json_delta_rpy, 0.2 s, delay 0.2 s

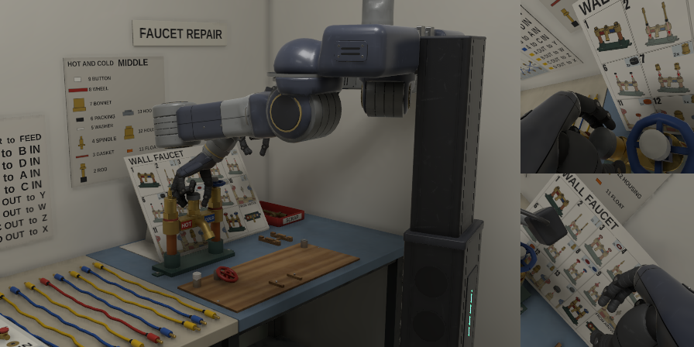R 491 -305 1091, 0 0 -100, 100 4 0, 30, tips 15 24 124, 24 69 125, 7 69 125, -10 40 66, -22 39 60. L 543 -83 986, 0 -1 -100, -92 -38 0, 39, tips 15 -20 124, 24 -73 125, 7 -74 125, -10 -40 66, -22 -40 58. Base. Camera -394 1159 1380, 50 -84 -20, -86 -51 0

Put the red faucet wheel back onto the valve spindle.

{"right": {"position": {"x": 0.1, "y": 0.4, "z": 0.1}}, "left": {"position": {"x": -0.1, "y": 0.3, "z": -6.3}, "rotation": {"roll": 0.1, "pitch": -0.1, "yaw": 0.2}}}
